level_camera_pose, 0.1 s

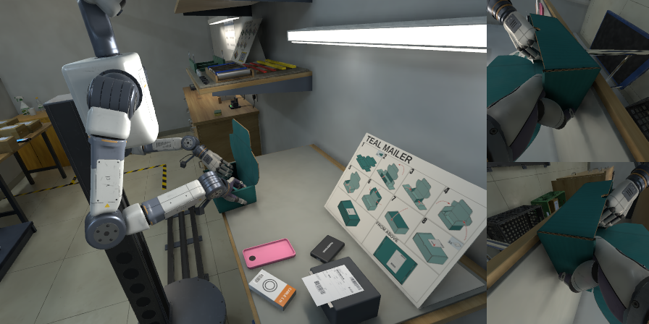R -71 604 865, 68 71 18, -36 10 93, 3, tips 16 33 124, 21 51 124, 8 51 126, -13 50 121, -27 51 108. L -146 603 1078, 62 73 27, -35 -4 93, 3, tips 15 -39 122, 20 -57 123, 3 -58 124, -12 -57 122, -28 -59 109. Base. Camera 1540, -5 45 89, 99 11 0
R482651466568571518464510593003t500500500i500500500m500500500r500500500l500500500 L464651519562573527465496593003t500500500i500500500m500500500r500500500l500500500 B500500500

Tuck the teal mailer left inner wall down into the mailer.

R482653467569570519464510593000t504537482i498482491m498488493r501496498 L464655519565571527465497594000t504469483i500513494m501509496r500505498
